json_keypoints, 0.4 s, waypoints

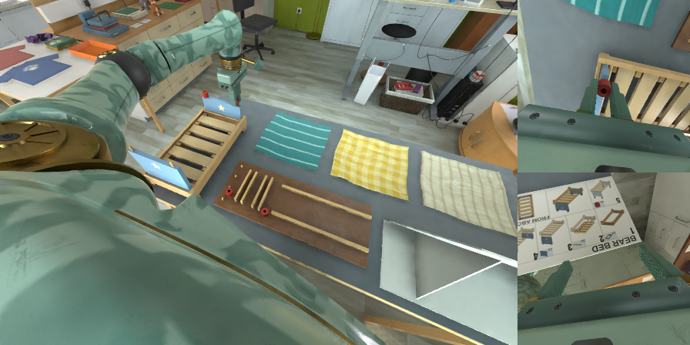R 478 -427 385, -20 -28 -94, 32 -93 20, 110. L 515 464 138, 0 0 -100, -97 -24 0, 20. Base. Head 37 56. Camera 97 42 544, 44 34 -83, 60 -80 0
{"right": {"points": [501.6, -394.3, 497.8, 457.2, -367.1, 371.6, 498.5, -487.5, 398.2]}, "left": {"points": [514.8, 464.6, 257.8, 495.4, 459.4, 137.8, 534.5, 469.0, 137.8]}, "base": [0.0, 0.0, 0.000], "head": [0.649, 0.981]}

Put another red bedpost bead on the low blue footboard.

{"right": {"points": [502.1, -393.8, 497.9, 457.6, -366.7, 371.7, 498.9, -487.1, 398.3]}, "left": {"points": [515.0, 465.1, 252.8, 504.9, 462.6, 132.9, 524.7, 467.4, 132.8]}, "base": [0.0, -0.1, 0.000]}
